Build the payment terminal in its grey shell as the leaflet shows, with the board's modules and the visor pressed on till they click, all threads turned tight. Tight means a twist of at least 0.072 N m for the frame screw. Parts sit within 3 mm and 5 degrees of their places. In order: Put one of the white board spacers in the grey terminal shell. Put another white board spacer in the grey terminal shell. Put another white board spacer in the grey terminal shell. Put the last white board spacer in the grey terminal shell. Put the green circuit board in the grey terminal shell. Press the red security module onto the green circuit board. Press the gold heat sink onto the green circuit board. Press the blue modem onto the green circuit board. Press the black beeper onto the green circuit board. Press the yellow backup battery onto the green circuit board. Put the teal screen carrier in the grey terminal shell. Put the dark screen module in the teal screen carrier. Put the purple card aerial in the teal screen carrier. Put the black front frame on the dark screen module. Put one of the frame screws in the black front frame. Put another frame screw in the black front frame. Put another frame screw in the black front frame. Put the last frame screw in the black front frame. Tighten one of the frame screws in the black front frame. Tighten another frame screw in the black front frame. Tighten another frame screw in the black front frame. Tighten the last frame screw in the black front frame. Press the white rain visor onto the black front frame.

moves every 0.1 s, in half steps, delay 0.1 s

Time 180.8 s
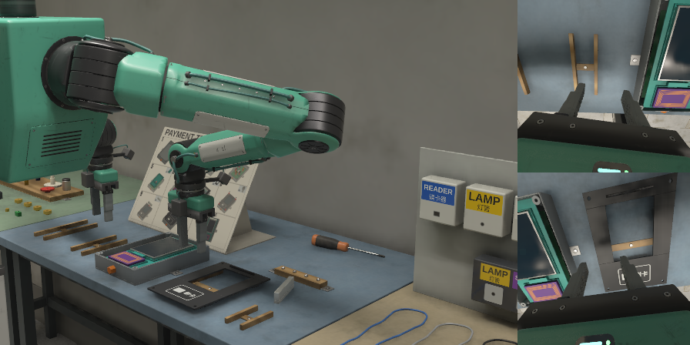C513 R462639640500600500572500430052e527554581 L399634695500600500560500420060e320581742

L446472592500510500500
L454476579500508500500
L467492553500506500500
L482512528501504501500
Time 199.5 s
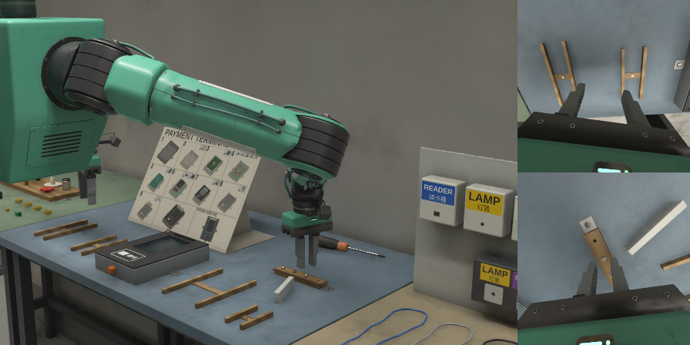C513 R528650640500600500414500448022e525561553 L386631718500600500552500414060e297563743

hold
hold
R500512500
R497524500
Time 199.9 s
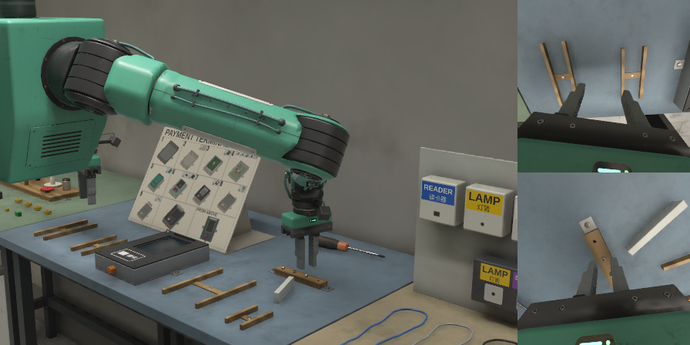C513 R528650640500600500414500448022e525561553 L386631718500600500552500414060e297563743

R496528498
R499522499
R500512500
R499502499e503496506
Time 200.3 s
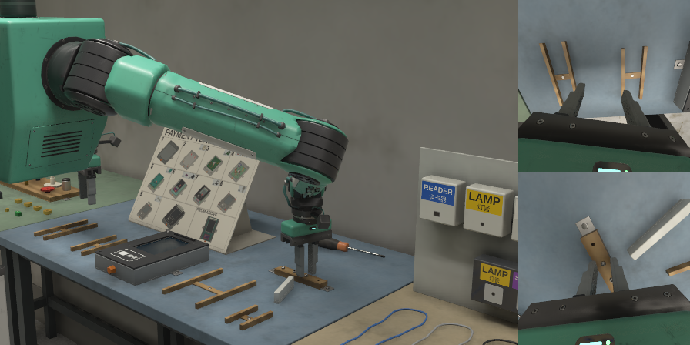C513 R528655640500600500414500448022e524563554 L386631718500600500552500414060e297563743

hold
hold
R499498499500500500478
hold
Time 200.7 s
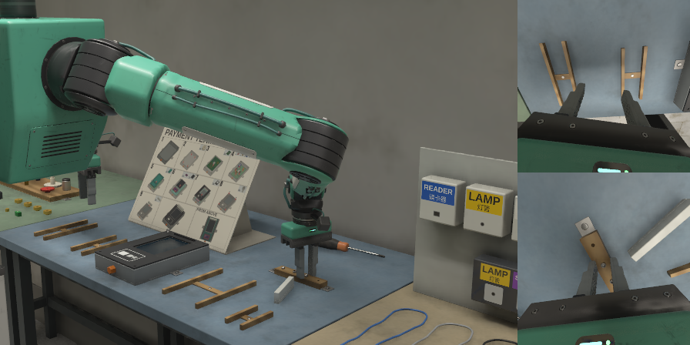C513 R527656640500600500414500448022e525562555 L386631718500600500552500414060e297563743

hold
hold
R499494499
R497470500
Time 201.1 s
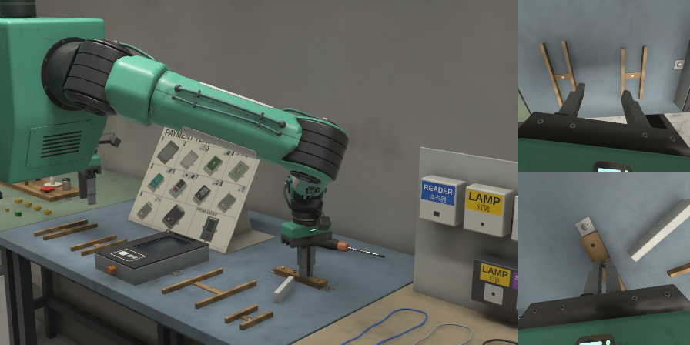C513 R527656640500600500414500448007e525562555 L386631718500600500552500414060e297563743

R492444500
R466434505
R433442511
R403464517
